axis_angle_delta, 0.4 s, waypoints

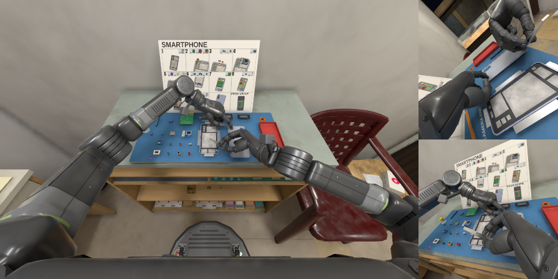R 386 -54 70, 10 80 -59, 99 -11 3, 3, tips 15 38 124, 24 56 125, 6 55 125, -10 43 56, -22 41 51. L 529 -37 15, -1 -16 -99, 9 98 -16, 0, tips 32 -78 94, 29 -110 121, 5 -40 64, -10 -37 59, -22 -37 55. Base. Head 0 50. Camera 88 -1 494, 61 0 -79, 0 -100 0

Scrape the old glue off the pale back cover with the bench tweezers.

right position: 2.8 0.1 0.0; rotation: 0.40 0.71 0.57 0.1; gripper: 0.0; thumb: 0.2 1.6 -0.6; index: -0.2 -0.9 -0.4; middle: 0.0 -0.8 -0.4; ring: 0.0 0.0 0.0; little: 0.0 0.0 0.0
left position: 0.0 0.1 -0.5; rotation: 0.99 -0.13 -0.07 1.1; thumb: 0.1 0.1 0.0; index: 0.0 0.6 0.2; middle: 0.0 0.0 0.0; ring: 0.0 0.0 0.0; little: 0.0 0.0 0.0
base: 0.0 0.0 0.0
head: -0.1 -0.1
